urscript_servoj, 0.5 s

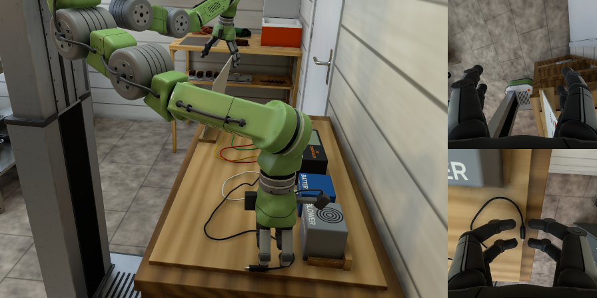R joints 28 16 44 29 147 107 -158, 546 -438 52, 3 0 -100, 11 -99 0, 17, tips 18 -17 131, 18 16 131, -18 16 131, -18 -16 131. L joints 57 -4 68 46 117 136 -127, 298 612 168, -14 14 -98, 95 -25 -17, 126, tips 18 74 147, 18 -74 147, -18 -74 147, -18 74 147. Torso joints 829. Base. Camera 515 -992 535, -10 89 -44, 99 13 3
servoj([0.4870, 0.2865, 0.7714, 0.5031, 2.5678, 1.8622, -2.7621]) # right
rq_move(221) # right
set_thumb([0.018, -0.017, 0.131]) # right
set_index([0.018, 0.016, 0.131]) # right
set_middle([-0.018, 0.016, 0.131]) # right
set_ring([-0.018, -0.016, 0.131]) # right
servoj([0.9899, -0.0721, 1.1915, 0.7949, 2.0495, 2.3803, -2.2126]) # left
rq_move(0) # left
set_thumb([0.018, 0.074, 0.147]) # left
set_index([0.018, -0.074, 0.147]) # left
set_middle([-0.018, -0.074, 0.147]) # left
set_ring([-0.018, 0.074, 0.147]) # left
set_torso([0.829])
set_base([0.000, 0.000, 0.0000])

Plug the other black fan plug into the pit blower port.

servoj([0.4874, 0.3237, 0.6576, 0.4956, 2.6273, 1.7350, -2.7060]) # right
set_thumb([0.018, -0.016, 0.131]) # right
set_index([0.018, 0.017, 0.131]) # right
set_ring([-0.018, -0.017, 0.130]) # right
set_base([0.000, 0.000, -0.0003])
